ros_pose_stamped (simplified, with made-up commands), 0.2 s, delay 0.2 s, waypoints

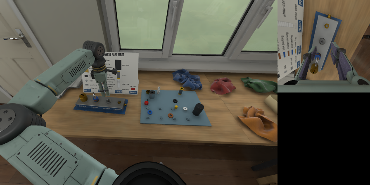R 658 315 879, 1 0 -100, -93 -38 -1, 44. Base. Camera 236 18 1321, 70 16 -69, 22 -98 0
pose: {position: {x: 0.6583, y: 0.3152, z: 0.8790}, orientation: {x: -0.830, y: 0.558, z: -0.001, w: 0.003}}
gripper: {position: 0.0445}
base: {forward: 0.0000, left: 0.0000, turn_left: 0.000}

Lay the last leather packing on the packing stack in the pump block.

pose: {position: {x: 0.6603, y: 0.2154, z: 0.8595}, orientation: {x: -0.763, y: 0.647, z: 0.000, w: 0.001}}
base: {forward: 0.0003, left: -0.0006, turn_left: 0.000}
